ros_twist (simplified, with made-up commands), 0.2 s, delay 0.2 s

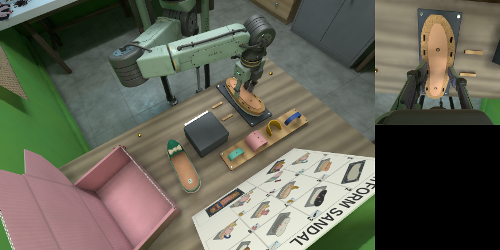R 544 159 863, -1 0 -100, 33 -94 0, 48. Base. Camera 945 -100 1441, -48 2 -88, 24 96 -11

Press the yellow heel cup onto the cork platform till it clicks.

twist: {linear: {x: 0.004, y: 0.003, z: 0.045}, angular: {x: 0.00, y: 0.00, z: 0.00}}
gripper: {position: 0.047}
cmd_vel: {linear: {x: 0.000, y: 0.000}, angular: {z: 0.00}}
